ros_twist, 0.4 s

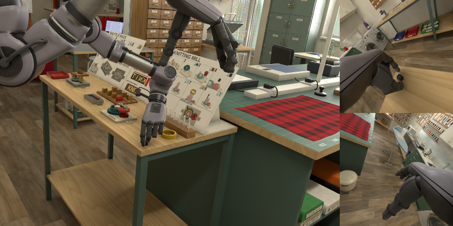R 429 -279 389, 1 0 -100, 100 -1 1, 96, tips 15 -12 123, 26 105 124, 5 106 125, -16 106 122, -40 102 103. L 387 166 17, -2 -6 -100, 24 97 -6, 17, tips 15 -24 124, 22 -69 125, 5 -44 75, -11 -40 66, -27 -37 59. Base. Camera 302 -865 496, 14 93 -33, 99 -12 9

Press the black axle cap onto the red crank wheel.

right_twist: {linear: {x: 0.000, y: 0.000, z: 0.000}, angular: {x: 0.00, y: 0.00, z: 0.00}}
right_gripper: {position: 0.096}
right_thumb: {thumb_x: 0.000, thumb_y: 0.000, thumb_z: 0.000}
right_index: {index_x: 0.000, index_y: 0.000, index_z: 0.000}
right_middle: {middle_x: 0.000, middle_y: 0.000, middle_z: 0.000}
right_ring: {ring_x: 0.000, ring_y: 0.000, ring_z: 0.000}
right_little: {little_x: 0.000, little_y: 0.000, little_z: 0.000}
left_twist: {linear: {x: 0.000, y: 0.000, z: 0.000}, angular: {x: 0.00, y: 0.00, z: 0.00}}
left_gripper: {position: 0.008}
left_thumb: {thumb_x: 0.000, thumb_y: -0.013, thumb_z: 0.000}
left_index: {index_x: 0.000, index_y: 0.019, index_z: 0.000}
left_middle: {middle_x: 0.000, middle_y: 0.000, middle_z: 0.000}
left_ring: {ring_x: 0.000, ring_y: 0.000, ring_z: 0.000}
left_little: {little_x: 0.000, little_y: 0.000, little_z: 0.000}
cmd_vel: {linear: {x: 0.000, y: 0.000}, angular: {z: 0.000}}
